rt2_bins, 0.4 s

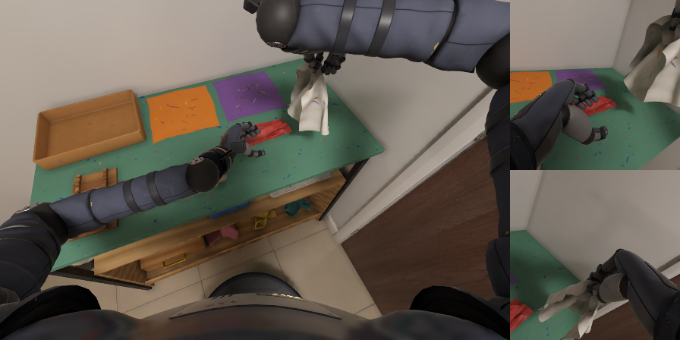R 604 -150 1092, 24 -23 -94, 58 -74 33, 0, tips 15 38 125, 22 51 126, 2 48 126, -12 47 122, -27 49 110. L 519 -9 911, 32 -70 -63, -95 -25 -21, 50, tips 15 -15 124, 21 -79 125, 4 -79 125, -12 -80 122, -28 -82 110. Base. Head 0 58. Camera 119 0 1404, 53 0 -85, 0 -100 0

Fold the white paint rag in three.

0 129 129 129 129 131 110 255 128 128 128 128 128 128 128 128 128 128 128 128 128 128 128 128 128 128 128 128 128 124 128 128 128 128 128 128 128 128 128 128 128 128 128 128 128 128 128 128 128 128
